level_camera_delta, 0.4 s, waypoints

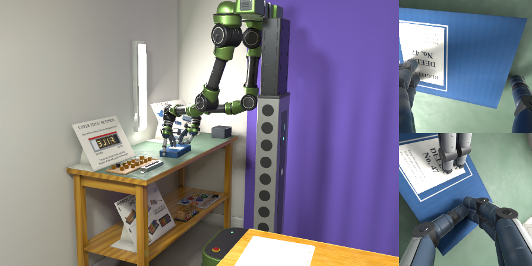R -110 565 2631, -63 78 1, -59 -49 64, 0, tips 0 -4 144, 12 5 146, -12 9 148. L -182 582 2507, 6 98 17, -33 18 -93, 126, tips 0 75 146, 12 -74 147, -12 -74 147. Base. Camera 618, 0 19 98, 100 -1 0

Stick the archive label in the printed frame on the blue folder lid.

R504508499499500498500t500511494i500490495m500484493 L495509507495497501490t500499500i500507503m500505502 B500500500
